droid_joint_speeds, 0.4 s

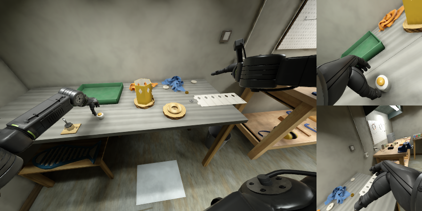R joints 30 135 -18 139 -126 62 -14, 424 -442 1134, 87 -3 -49, 1 -100 8, 81, tips 13 -10 103, 18 89 104, 3 90 105, -11 90 102, -24 88 86. L joints 83 21 -81 53 67 -53 26, 732 130 867, 4 -5 -100, -98 18 -5, 62, tips 13 -2 104, 18 -76 105, 3 -77 105, -10 -77 102, -24 -79 90. Torso joints 610. Base. Head -22 38. Camera 133 -34 1293, 72 -30 -62, -38 -92 0

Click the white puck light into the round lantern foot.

[0.00, 0.00, 0.00, 0.00, 0.00, 0.00, 0.00, 0.00, 0.000, 0.000, 0.000, 0.000, 0.000, 0.000, 0.000, 0.000, 0.000, 0.000, 0.000, 0.000, 0.000, 0.000, 0.000, -0.02, 0.02, -0.01, 0.05, -0.03, 0.01, 0.05, 0.23, 0.000, -0.003, 0.000, 0.000, 0.000, 0.000, 0.000, 0.000, 0.000, 0.000, 0.004, 0.000, 0.000, 0.006, 0.002, 0.000, 0.000, 0.000, 0.000, 0.00, 0.00]
